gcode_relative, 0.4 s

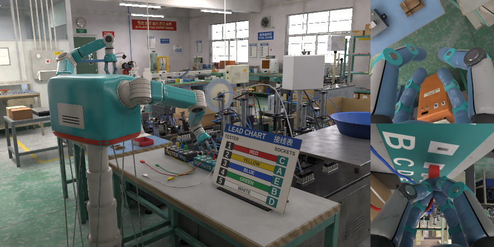R 503 -339 85, -9 -66 -75, 69 -58 43, 0, tips 0 -4 124, 6 0 124, 0 9 122, -8 0 122. L 424 358 511, 0 -1 -100, 1 -100 1, 24, tips 0 19 123, 19 0 123, 0 -19 123, -19 0 123. Base. Camera -963 -1273 628, 78 59 -21, 60 -80 -2

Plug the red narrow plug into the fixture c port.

T1 G91 G1 X-0.4 Y0.4 Z7.9
T1 M100 (thumb) 0.0 3.4 -3.3
T1 M100 (index) -4.2 0.0 -5.1
T1 M100 (middle) 0.0 -4.4 -4.5
T1 M100 (ring) 4.1 0.0 -5.1
T2 G91 G1 X0.1 Y0.0 Z-0.1 A0.0 B0.0 C0.0 S24.0
